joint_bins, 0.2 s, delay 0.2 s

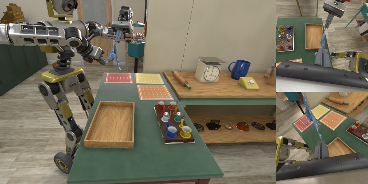R joints 107 60 -105 113 -46 49 -51, 410 -99 311, 3 76 -65, 100 -4 0, 2. L joints 73 47 -41 120 104 -85 -7, 383 87 394, 14 -66 -73, -98 -20 -1, 2. Torso joints 428. Base. Camera 909 -700 543, -38 80 -46, 89 45 4

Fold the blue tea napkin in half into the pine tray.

128 128 128 128 128 128 128 0 128 128 128 128 128 128 128 0 128 128 128 128
